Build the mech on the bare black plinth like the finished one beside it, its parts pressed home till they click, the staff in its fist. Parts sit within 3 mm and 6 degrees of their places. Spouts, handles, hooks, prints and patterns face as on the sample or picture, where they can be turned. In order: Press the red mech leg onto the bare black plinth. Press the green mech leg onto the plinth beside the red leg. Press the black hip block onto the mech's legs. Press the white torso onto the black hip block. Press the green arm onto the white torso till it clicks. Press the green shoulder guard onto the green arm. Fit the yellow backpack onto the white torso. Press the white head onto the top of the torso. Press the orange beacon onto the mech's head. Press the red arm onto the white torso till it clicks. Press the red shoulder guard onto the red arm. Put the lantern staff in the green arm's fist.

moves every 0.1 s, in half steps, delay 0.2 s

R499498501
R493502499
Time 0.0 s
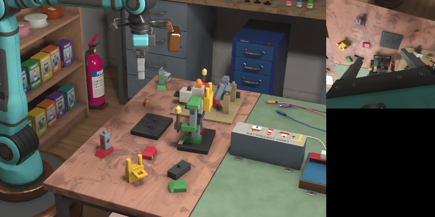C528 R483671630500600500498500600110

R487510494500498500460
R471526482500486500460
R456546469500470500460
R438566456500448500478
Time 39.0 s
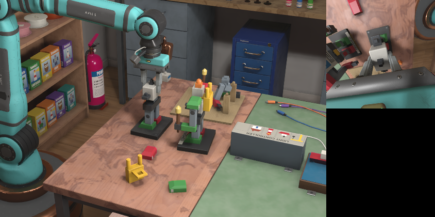C528 R491696647500600500408500540039

hold
R496496502
hold
hold
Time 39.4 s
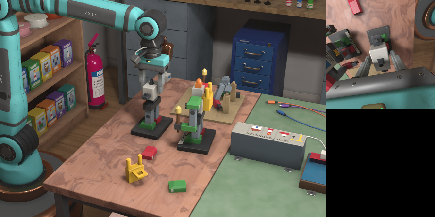C528 R491696647499600500408500540054

hold
R499486501
R499472501
R499454501
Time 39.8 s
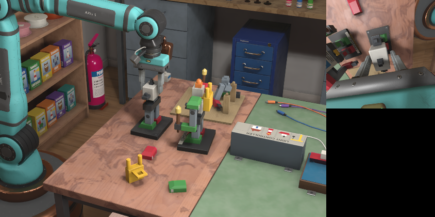C528 R490696647500600500408500540054

R500444503
R514454515499504499500
R530472529499514499490
R552494546499536499500
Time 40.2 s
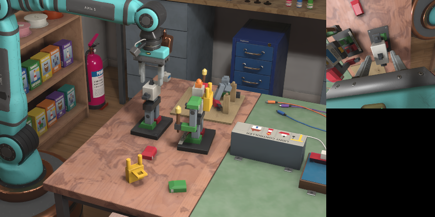C528 R492687648500600500409500542054

R566504558499560499500
R572510564497578500500
R570510562496590499500
R567512560497594497500
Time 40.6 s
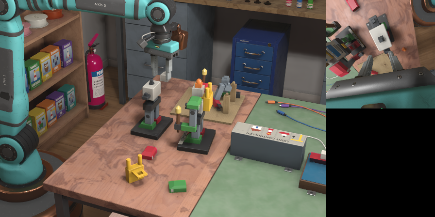C528 R503687657500600498427501568044

R566512558496596496500
R565514560496596496500
R567514560496596496500
R566514558497596495500
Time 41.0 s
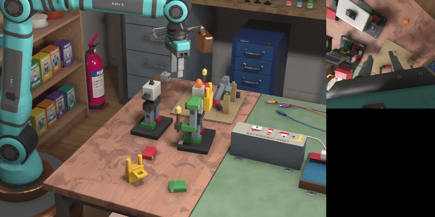C528 R515690668499600496479504598044

R566514558495596493500
R566514558495594493500
R566514558495594493500
R566516558495596493500
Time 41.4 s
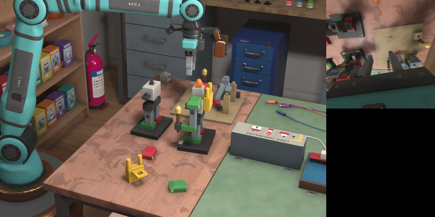C528 R530694680499600493546507589044

R566516558495596493500
R566516558494596492500
R566518558494594492500
R566518558495594490500
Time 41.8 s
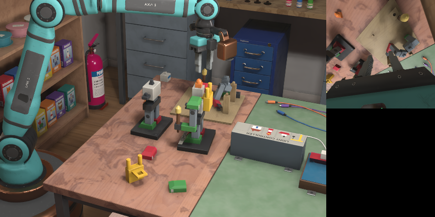C528 R541697689498600491585506552044

R567520557495592490500
R569522558495580490500
R566524555497564492500
R551522545498538496500
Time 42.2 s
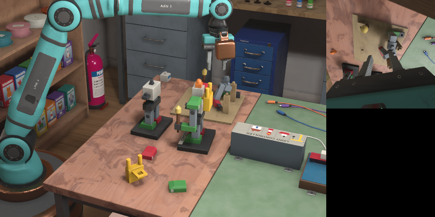C528 R554701700498599488600502497044

R531518528500518497500
R513510512
R503504503
hold
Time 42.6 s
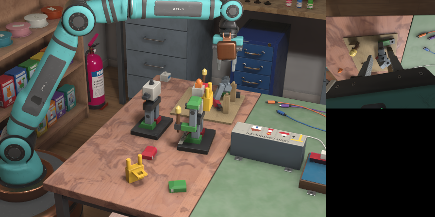C528 R561705706498599487598499480044

hold
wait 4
R497498497
hold
hold
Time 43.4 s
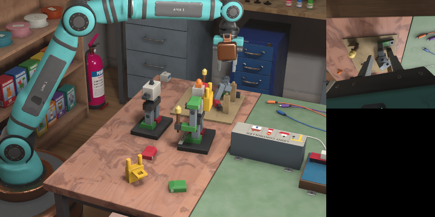C528 R561705706498599488598499480044

hold
R499504499
R500514497500502500500
R500530494501502501500
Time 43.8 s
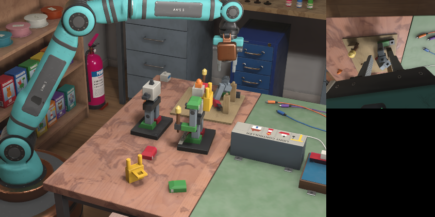C528 R561705706498599488598499480044

R498546493
R497554492
R495554493
R497542495
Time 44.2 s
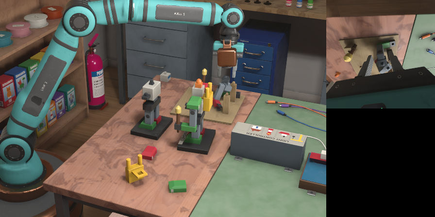C528 R561713705497599488598500479044

R498528496
hold
R499502499
hold
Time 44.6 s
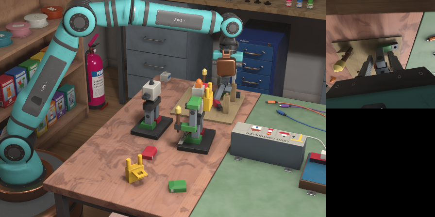C528 R561720704497599488598500479044

R497498500500500500460
R497496500500500500460
R497496500500500500469
hold
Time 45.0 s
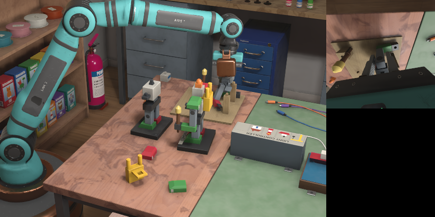C528 R561720704497599488598500479020

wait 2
R499488499
R499474499
R499448499
R496422499500494500500
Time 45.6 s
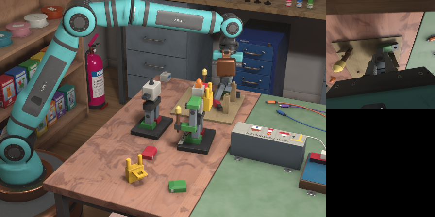C528 R561717704497599488598500479019

R491394492501482501500
R484376485503466503500
R474368475506446502500
R464372465507432504500
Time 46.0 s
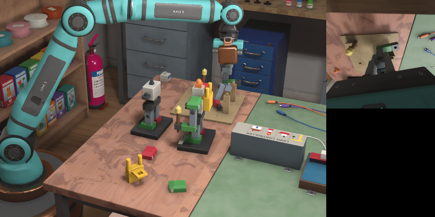C528 R560698702498599489600501493019

R451382449507424504500
R442398441507422504500
R433416430507422504500
R424428423506422502500
